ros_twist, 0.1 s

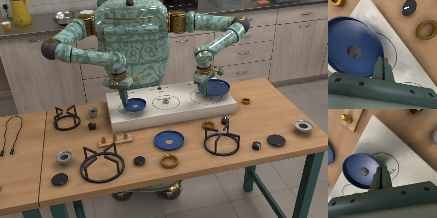R 380 -30 106, 5 11 -99, -42 -90 -12, 3. L 317 360 107, -10 8 -99, 75 -65 -12, 2. Base. Camera 1799 192 947, -85 -2 -53, 0 100 -4

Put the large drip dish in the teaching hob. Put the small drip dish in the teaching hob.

right_twist: {linear: {x: -0.043, y: -0.038, z: -0.004}, angular: {x: 0.00, y: 0.00, z: 0.00}}
right_gripper: {position: 0.000}
left_twist: {linear: {x: 0.028, y: -0.052, z: 0.000}, angular: {x: 0.00, y: 0.00, z: 0.00}}
left_gripper: {position: 0.000}
cmd_vel: {linear: {x: 0.000, y: 0.000}, angular: {z: 0.00}}
